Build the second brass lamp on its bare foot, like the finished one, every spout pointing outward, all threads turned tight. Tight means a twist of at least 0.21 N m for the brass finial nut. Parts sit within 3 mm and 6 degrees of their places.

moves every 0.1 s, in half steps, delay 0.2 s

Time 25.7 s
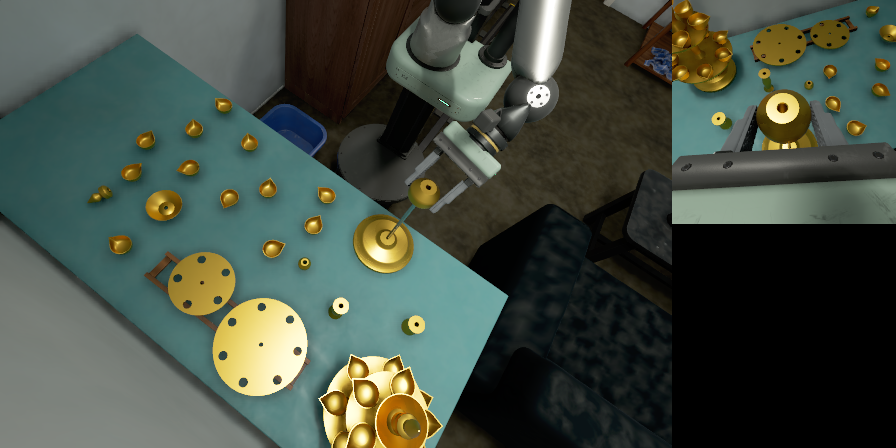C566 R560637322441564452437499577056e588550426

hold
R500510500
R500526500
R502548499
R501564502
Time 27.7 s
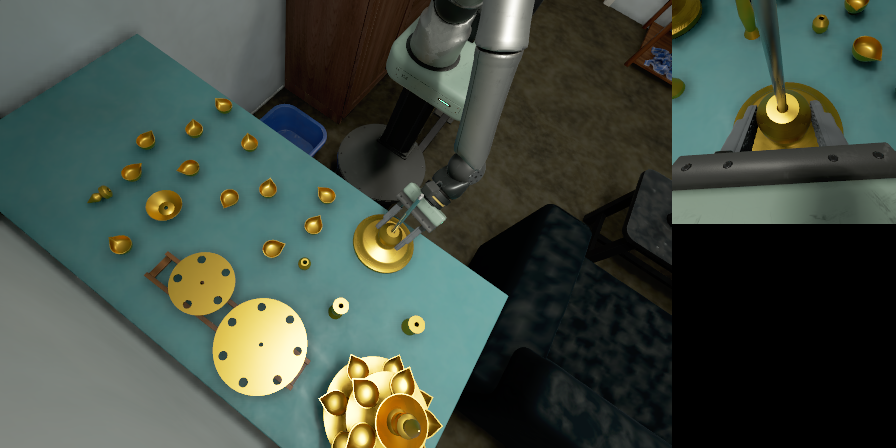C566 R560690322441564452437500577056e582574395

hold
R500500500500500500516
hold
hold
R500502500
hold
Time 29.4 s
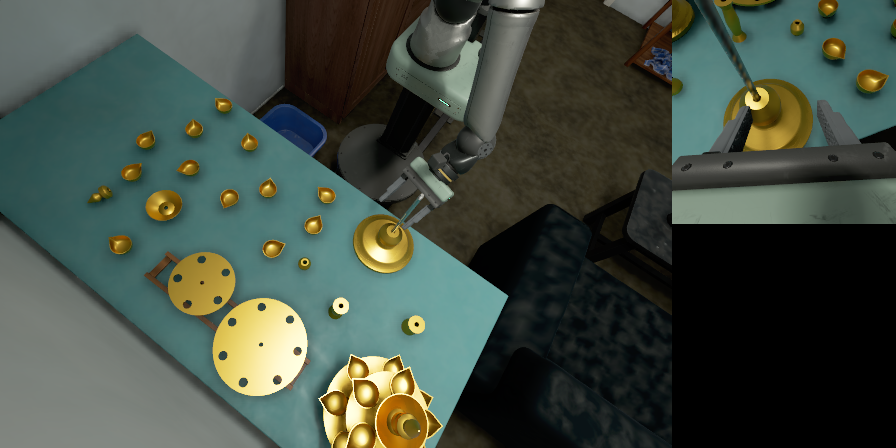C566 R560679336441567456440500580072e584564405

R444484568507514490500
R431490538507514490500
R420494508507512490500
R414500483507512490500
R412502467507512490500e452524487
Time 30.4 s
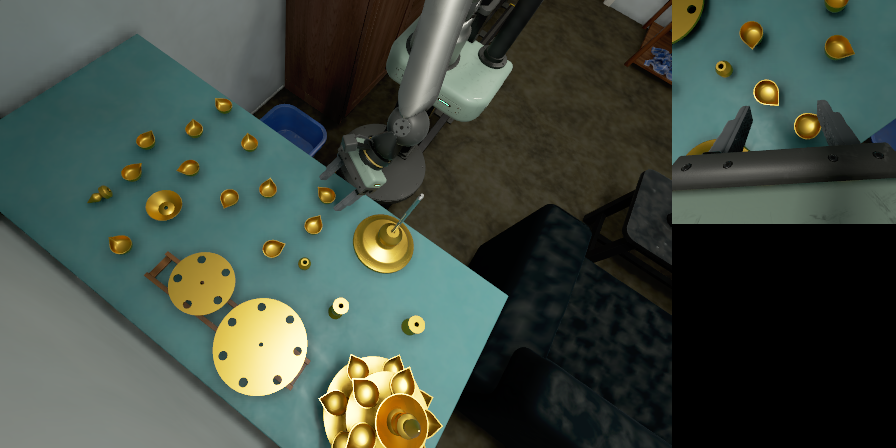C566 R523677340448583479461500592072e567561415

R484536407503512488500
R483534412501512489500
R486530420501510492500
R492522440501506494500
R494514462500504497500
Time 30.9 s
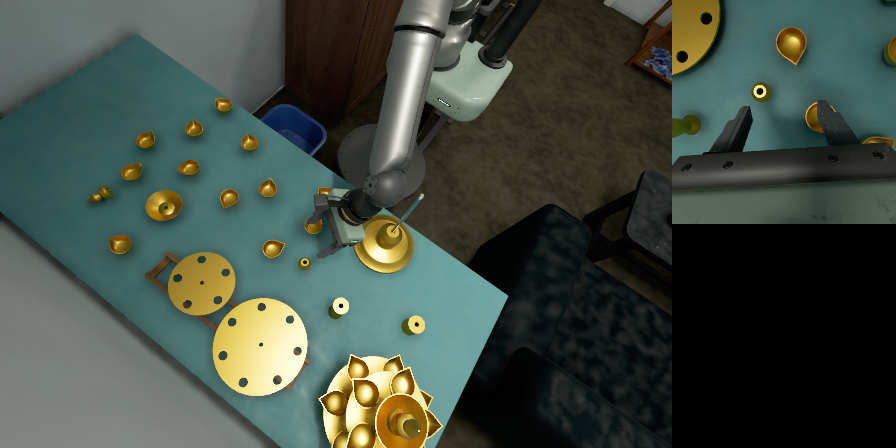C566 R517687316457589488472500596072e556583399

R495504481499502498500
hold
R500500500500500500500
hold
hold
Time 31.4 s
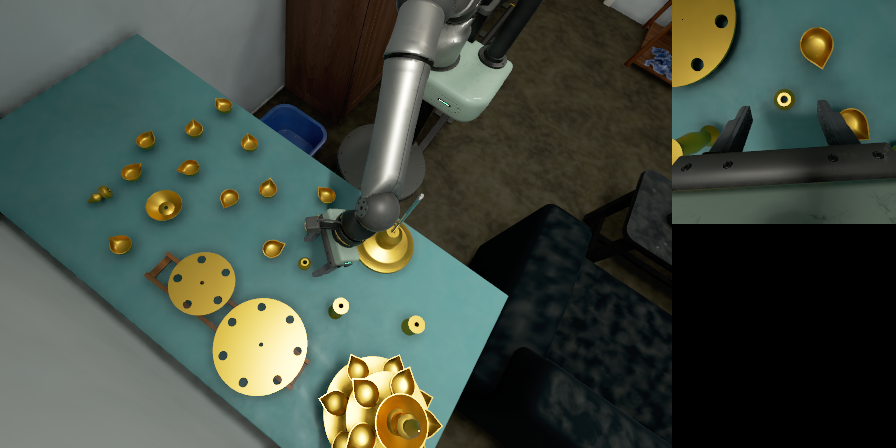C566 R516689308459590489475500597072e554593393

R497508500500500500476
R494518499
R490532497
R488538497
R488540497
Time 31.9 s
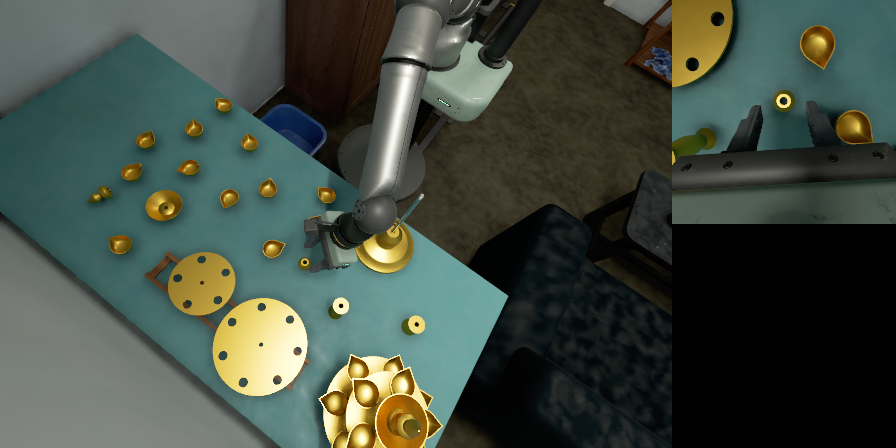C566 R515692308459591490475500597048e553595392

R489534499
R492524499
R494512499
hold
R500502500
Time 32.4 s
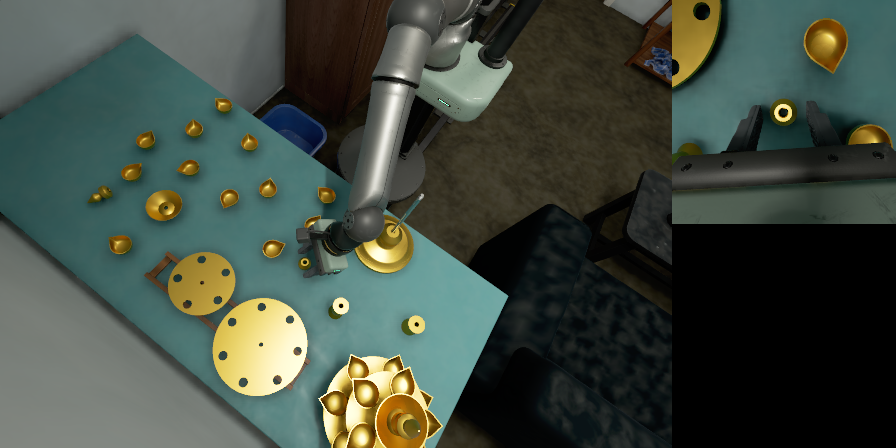C566 R512701307459591490475500597048e552602390

hold
hold
R500500500500500500460
R500500500500500500460
R500500500500500500460
hold
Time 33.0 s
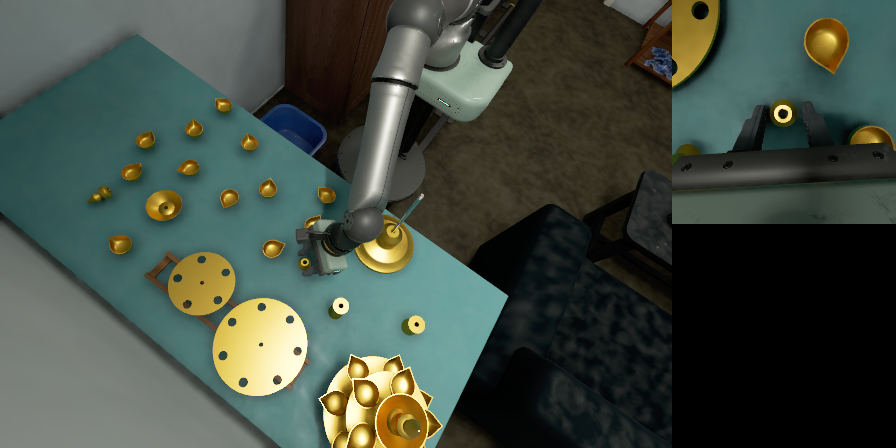C566 R512701307459590489475500597028e552602390

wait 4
R500490500
R500480503
R499466508500502500500
R497456520500508500500
R495448539500516500500
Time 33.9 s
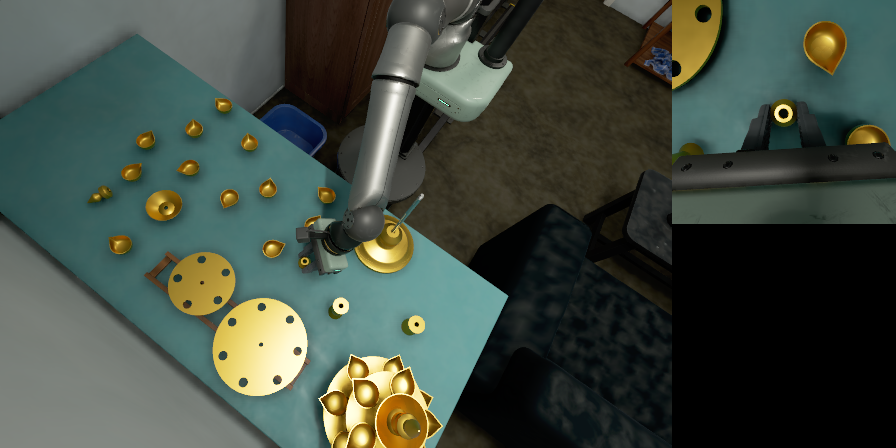C566 R512699308459590489475500597028e552601390

R492452559500522500500
R491464577500528500500
R490480589501530502500
R489502591501532502500
R490522586500534500500
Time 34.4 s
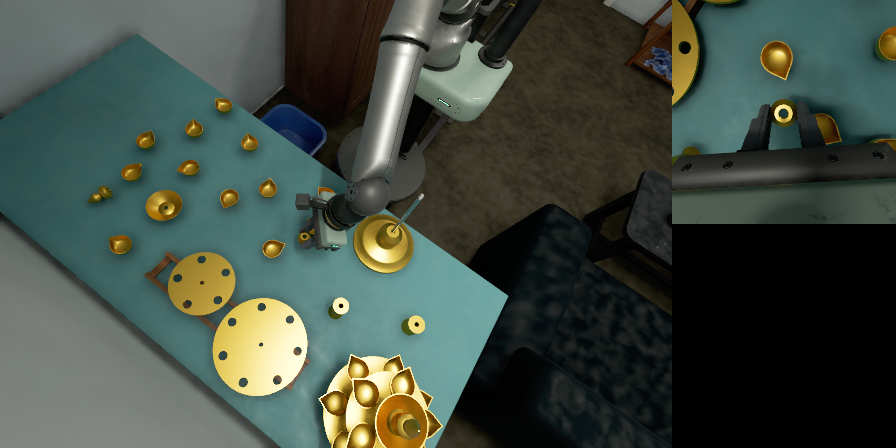C566 R510688321457590496492501600028e552587398

R492538574500530500500
R493546563501526502500
R497540545503520500500
R498526527502512499500
R498510514500506500500
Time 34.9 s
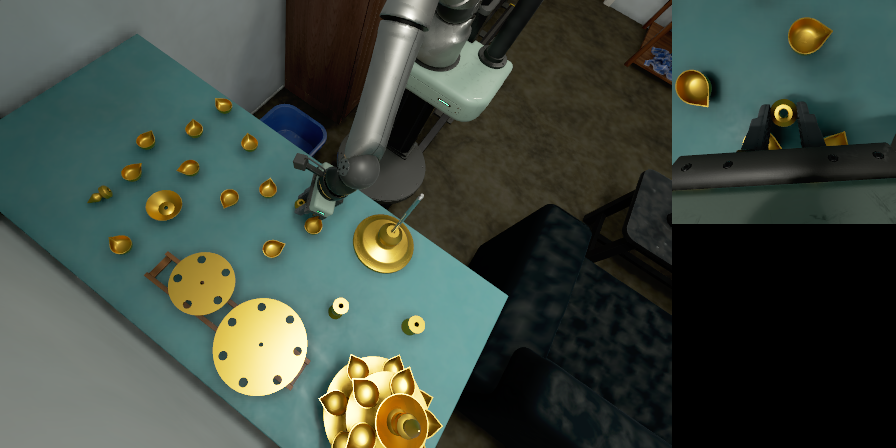C566 R508693341457590507518501598028e553581403

hold
hold
hold
R499506498
R499512498
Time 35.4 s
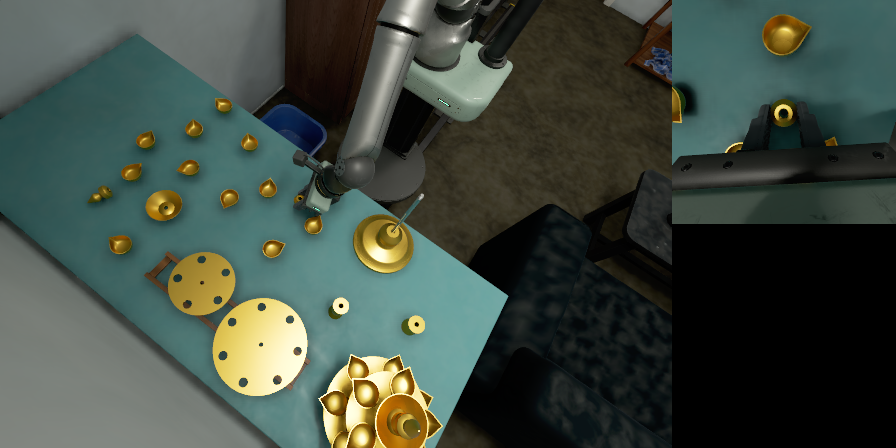C566 R508698347458590511527500596028e552582402

R500514500
R502512499
R500510500
R500506500500500503500
R500502500
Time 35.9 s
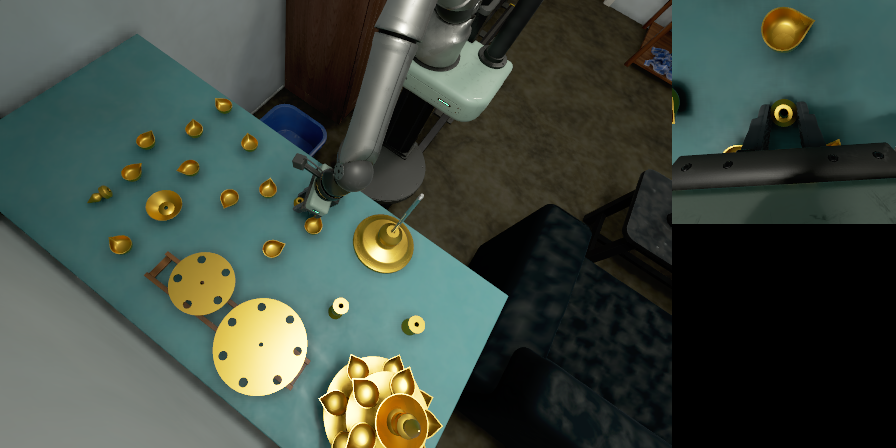C566 R508701346458590511526500596028e552584401

R502500499500500500500
R500500500
hold
R500500500500500500516
hold
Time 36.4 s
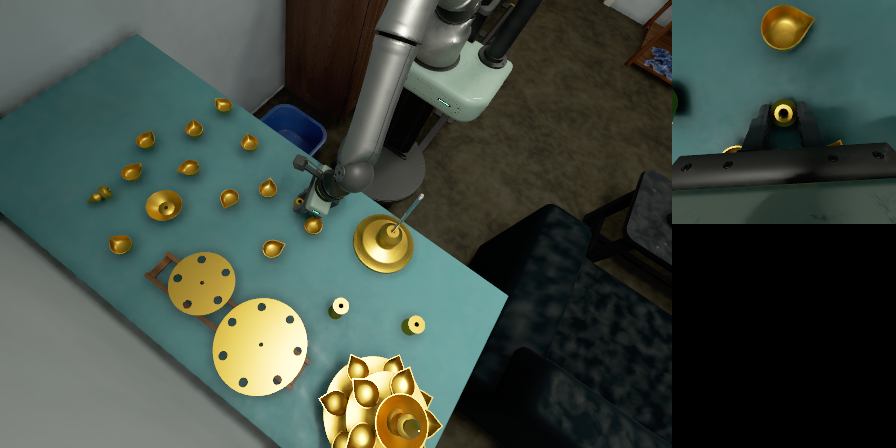C566 R508701346457590511527501596028e552585400

hold
hold
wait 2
R503492500500500500540
R506480498500500500540
R509466496502496499540
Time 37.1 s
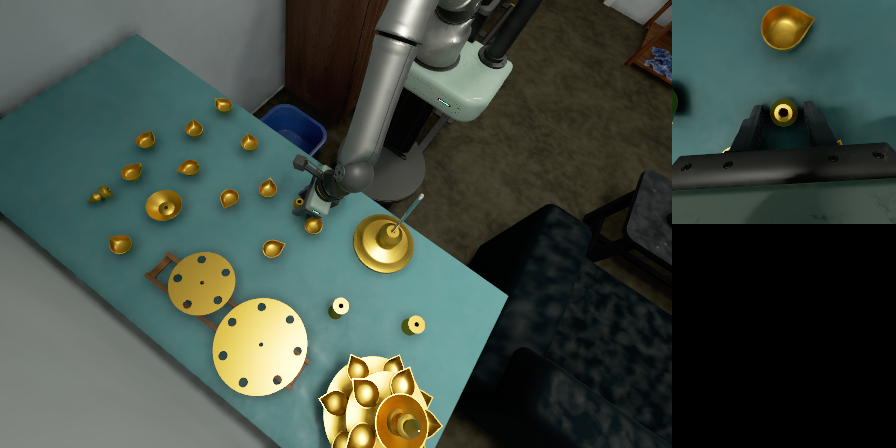C566 R508701346457590511527501596045e552585400

R508458491504490499526
R497456482510478497500
R482462473519464495500
R467468467526450495500
R461472462530440497500
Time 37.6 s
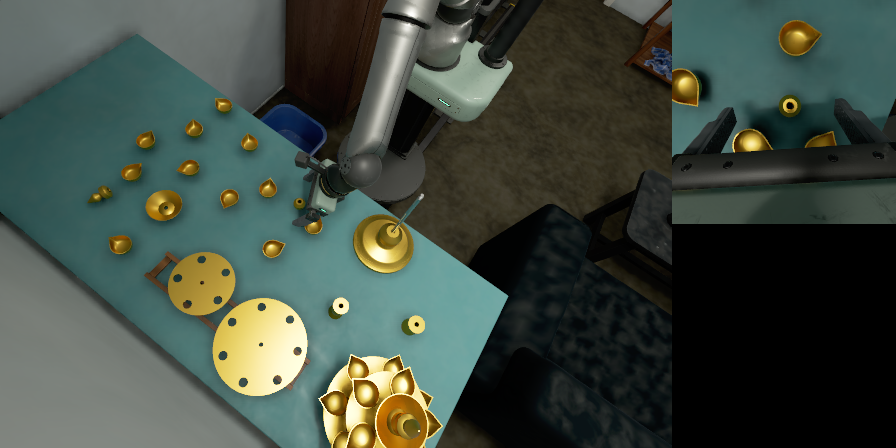C566 R508691343457590511514494599110e553580403

R457474460533438500500
R457476457534438504500
R462478454532436508500
R468482449530436512500
R476488443528436517500
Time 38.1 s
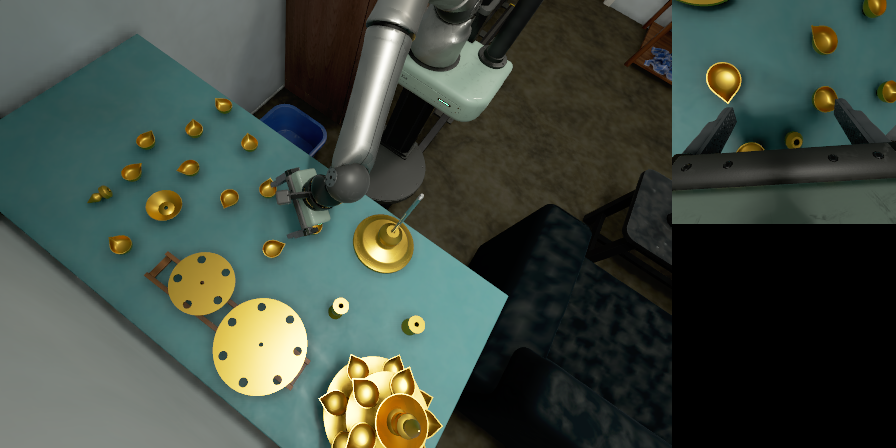C566 R497683332450586512459465584110e548587401

R484492437525436519500
R489496433523436523500
R489496430521436527500
R498498428518436527500
R505500431515436529500
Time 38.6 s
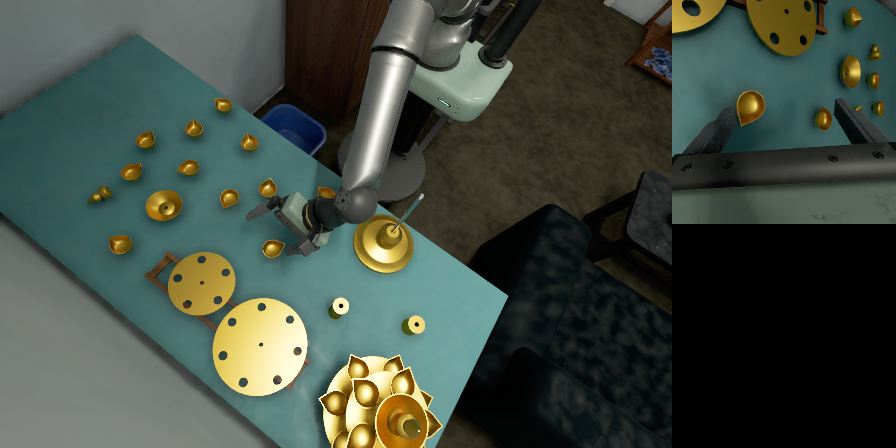C566 R492681317434575499431440541110e551594395

R516506435509436531500
R527510437504436532500
R537512439502436532500
R541514441499436531500
R541514446495438529500e484516499
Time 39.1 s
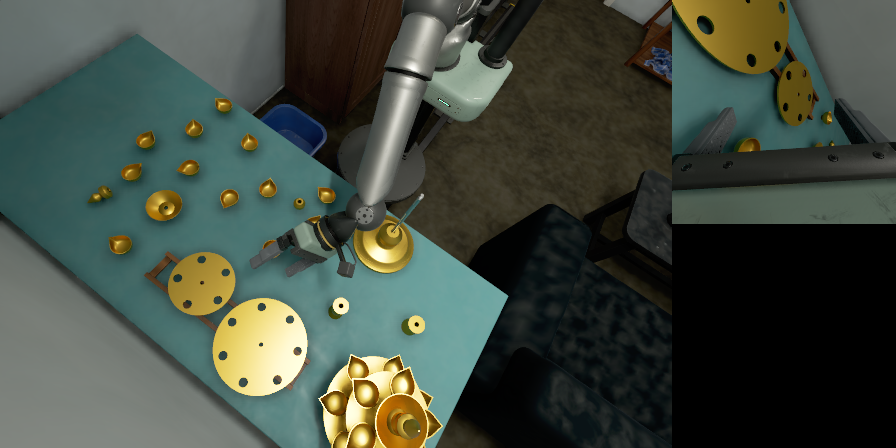C566 R495682296426554459446417487110e557595390

R539516450492444526500e463526508
R530512464493458518500
R521508479496472511500
R511504489496486505500
hold
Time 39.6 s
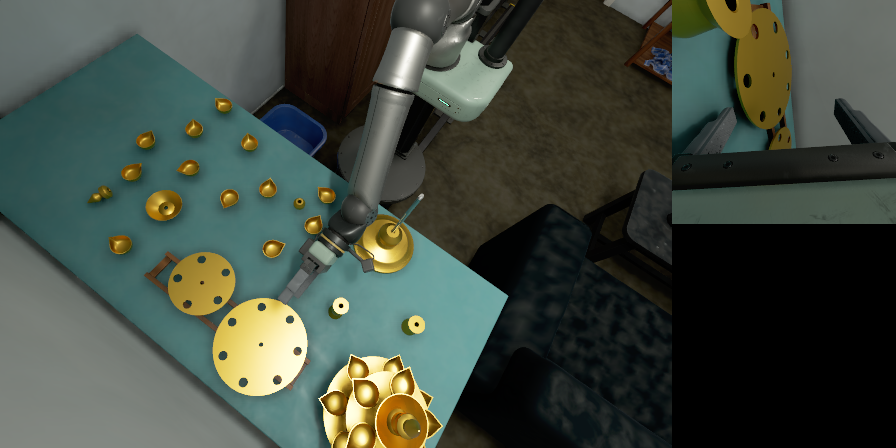C566 R505685284444536425478407472110e553600390

hold
hold
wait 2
R498504497
R493510490
R490514487
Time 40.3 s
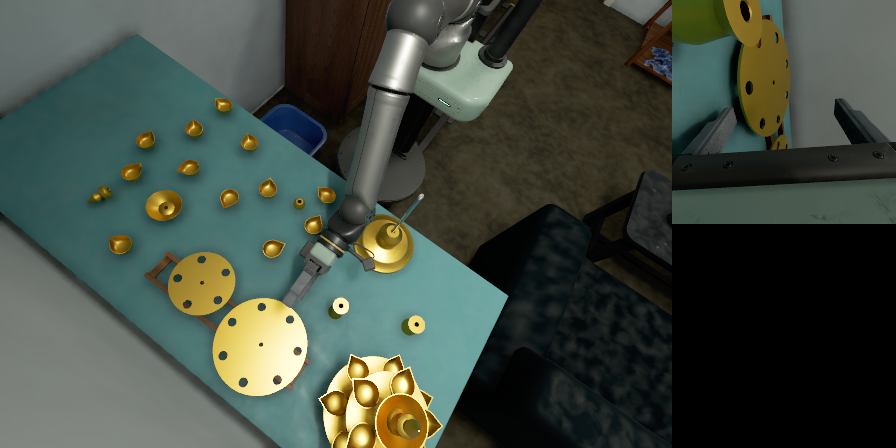C566 R506685283446534423481406472110e551601390

R489514486
R489508486
R489504486
R489500483
R488500481
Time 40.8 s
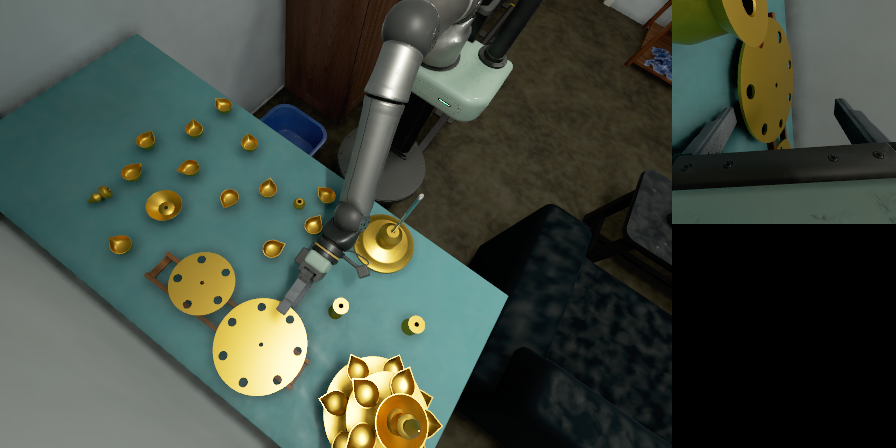C566 R503688279446534423480406472110e551607389

R484500479
R483500478
R481500475
R483500475
R481500472
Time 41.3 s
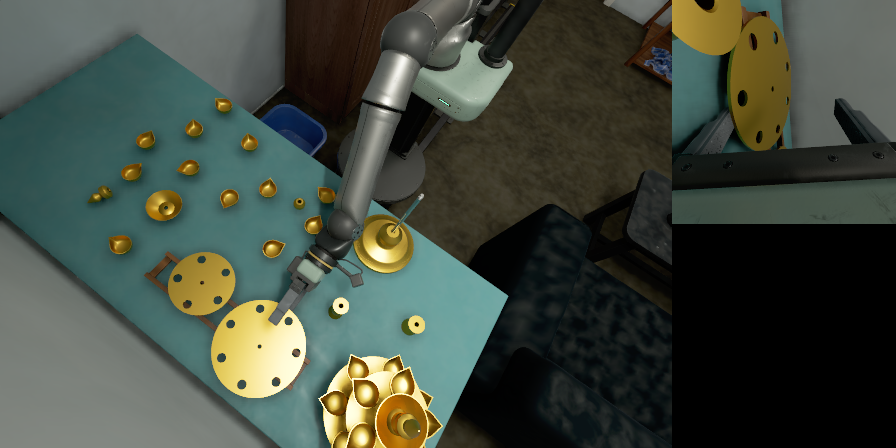C566 R500688274446535423480406472110e551611387

R483498475
R485498481
R489500486
hold
hold
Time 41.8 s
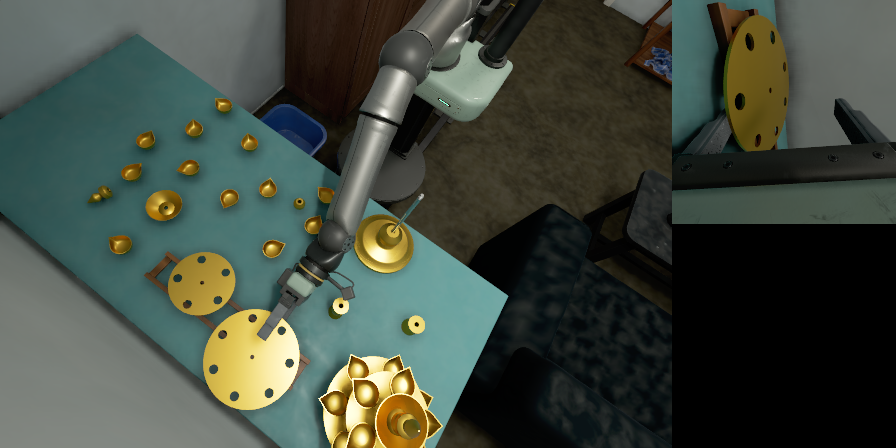C566 R495688268446534423480406472110e553619384

hold
R500500500
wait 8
R501500502500500500460
R502500503498500501460
R502502503497500502460
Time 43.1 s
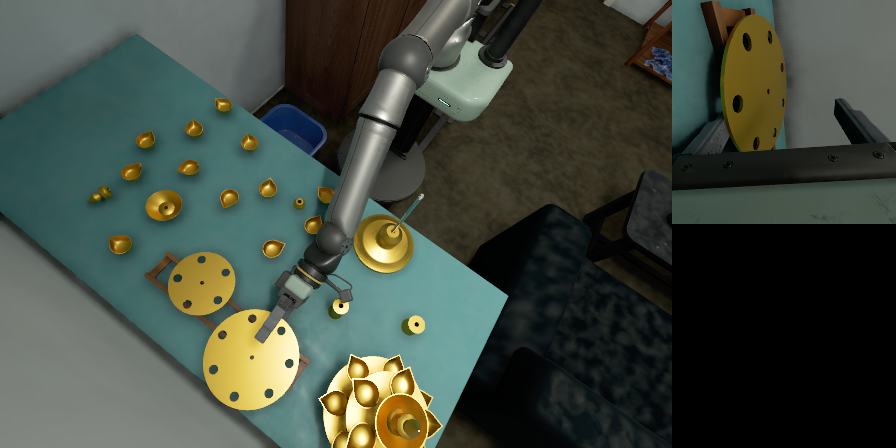C566 R494688267446534423481406472110e553620384

R500500503498500501460
R500500503498500501460
R501500502498500501469
R501502502498500501500
R500494500497500502500
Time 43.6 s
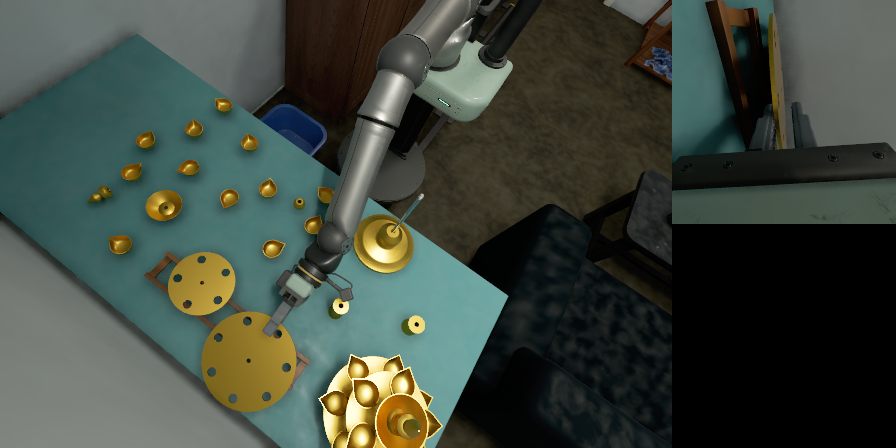C566 R495689267446532422482405474014e552620384

hold
R500492500
hold
hold
R500490500
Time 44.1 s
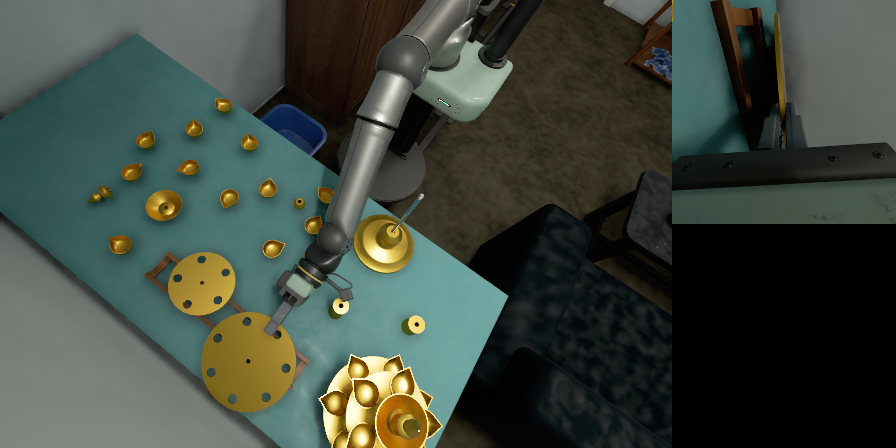C566 R495690268446533422481405473004e552621384

R500484500
R500476500494500505500
R501468502492500506500
R502458503486500508500
R505446506481500512500
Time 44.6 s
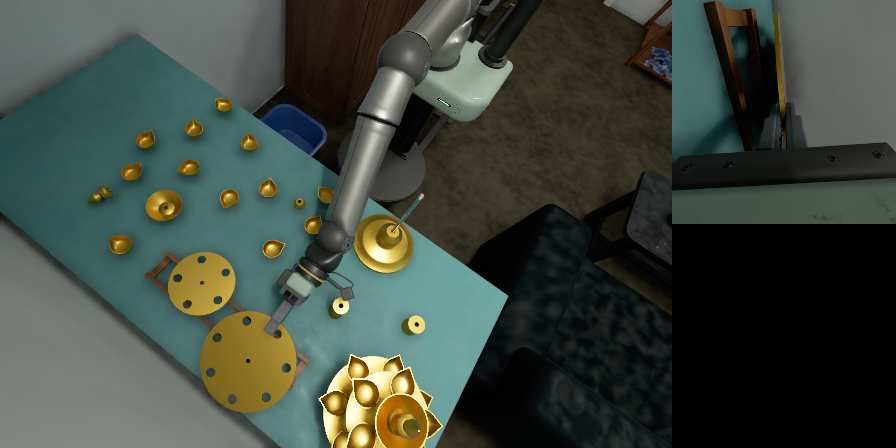C566 R495688268446532422482405474004e552619384

R508444514481500515500
R511442521483502513500
R513436530484504509500
R517430535488504507500
R520424543490504507500
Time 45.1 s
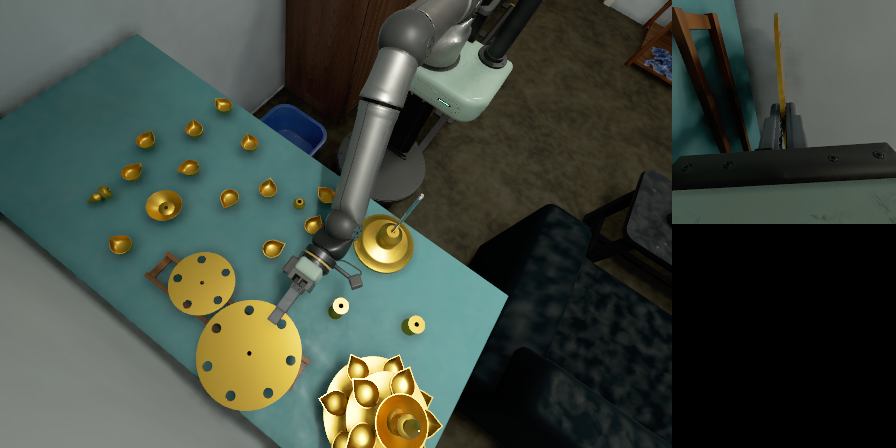C566 R497674272443518420490402485004e550610388

R521424550494504505500
R522422551495506504500
R521422550494506505500
R522422549494504505500
R522424551495506504500e532430538
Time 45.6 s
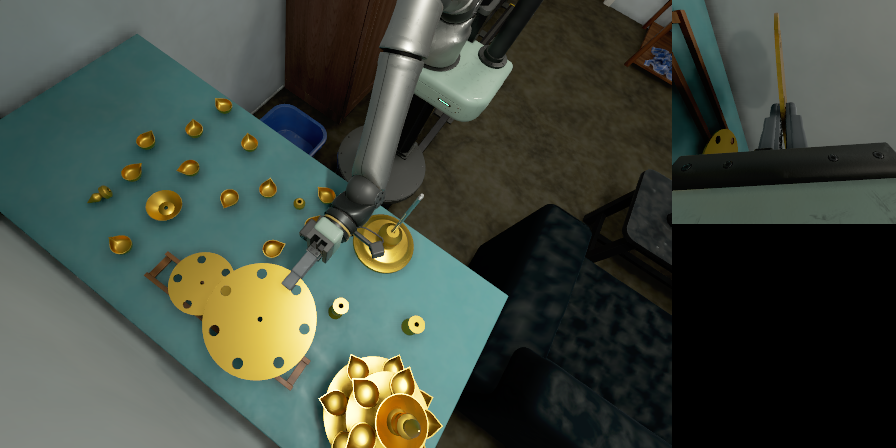C566 R503655285439514422491401489004e553589396

R525426552495506504500e538434539
R531434550494504505500
R536446553494506505500
R544458554495506504500
R556474553496504505500
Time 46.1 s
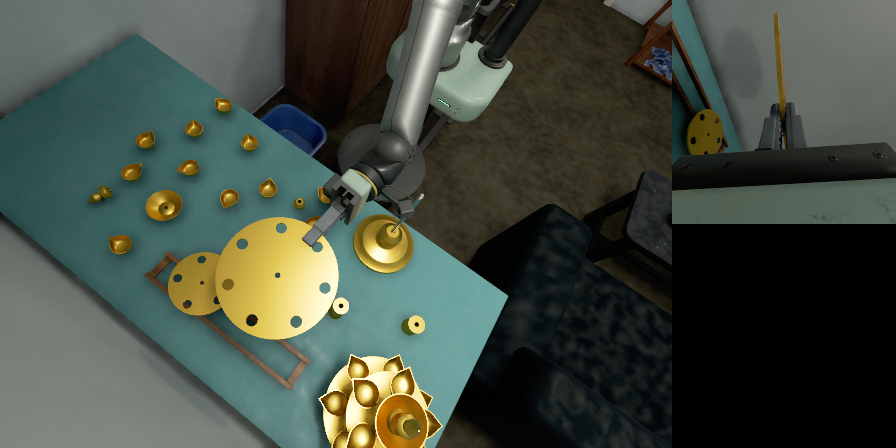C566 R511637299435513425491401490004e562570408

R560484555495506506500
R567492557495506504500
R571494556495504504500
R570496555495504504500
R572498551495504504500
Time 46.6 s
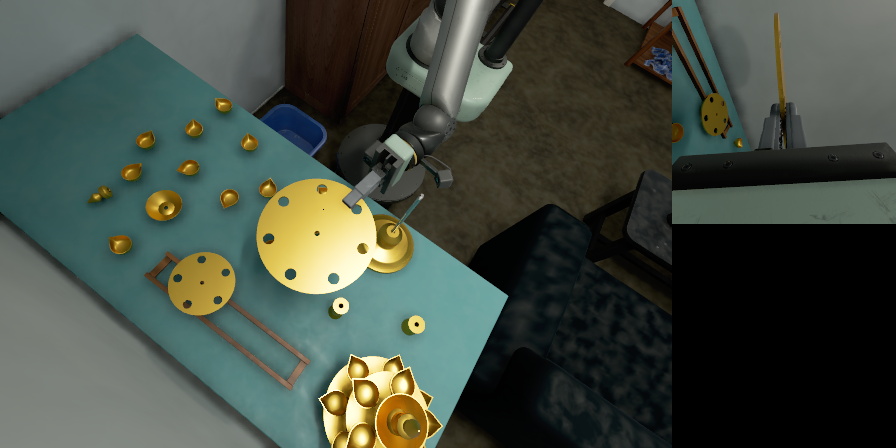C566 R527632315431513429491401491004e572558417

R574496544496504505500
R578496539496504505500
R583498532495506504500
R585496525495504504500
R584498521496504505500
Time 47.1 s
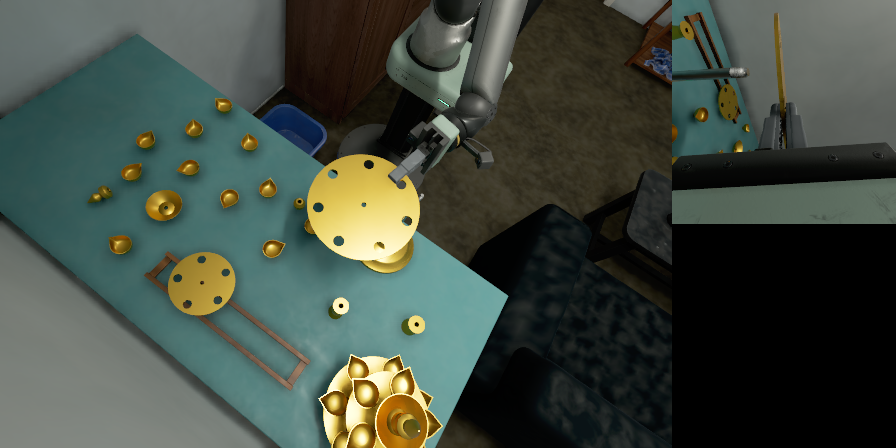C566 R548632328427512433491401492004e582553421

R581498521496504505500
R572498515496502505500
R558496513496502505500
R540498510
R526498505
